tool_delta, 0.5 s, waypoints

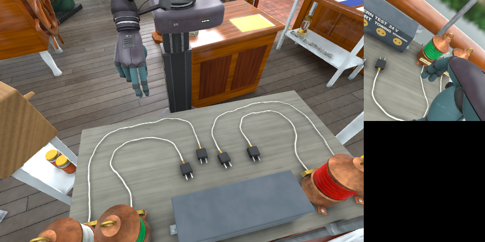R -123 348 422, 3 100 -2, 8 -2 -100, 76, tips 15 1 124, 24 90 125, 6 94 125, -10 40 67, -21 39 60. Base. Camera 1477, -3 78 62, 100 4 0

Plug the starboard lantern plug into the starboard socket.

R526537564493508547476t501518500i500490500m501486500r500500498l500500499 B500500500
